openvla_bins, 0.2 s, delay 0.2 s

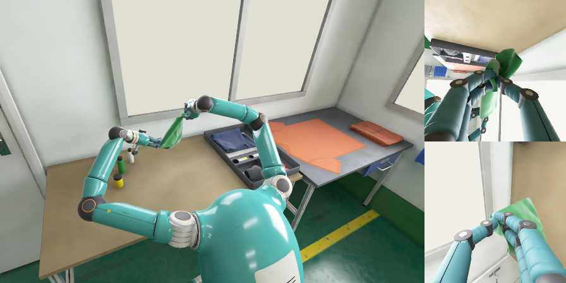R -138 -152 1183, -45 5 89, 22 97 5, 0, tips 0 -1 144, 12 3 146, -12 3 148. L -277 -1 1142, 50 12 86, -76 -41 50, 0, tips 0 6 146, 12 -8 146, -12 -7 147. Base. Camera 1727, 8 -83 -55

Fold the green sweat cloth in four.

128 128 128 128 128 128 0 128 128 128 128 128 128 128 128 128 128 128 128 128 128 128 15 128 129 128 128 128 128 128 128 128 128 128 128
